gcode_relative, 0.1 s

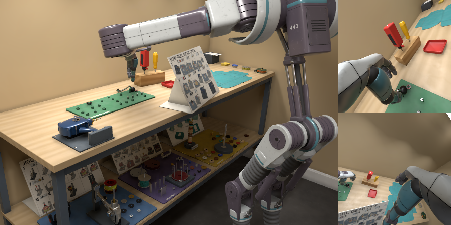R 597 68 567, 0 0 -100, 100 0 0, 119, tips 21 -14 152, 30 130 154, 6 130 155. L 746 396 100, 1 0 -100, -97 24 0, 59, tips 22 -18 153, 33 -98 155, 9 -97 155. Base. Camera -923 989 584, 83 -42 -37, -44 -90 3

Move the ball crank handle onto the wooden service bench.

T2 G91 G1 X-0.9 Y0.1 Z-5.0 A-0.3 B-0.7 C0.3 S58.2
T2 M100 (thumb) 0.0 -2.8 -0.6
T2 M100 (index) 0.0 1.0 0.0
T2 M100 (middle) 0.0 1.6 0.0
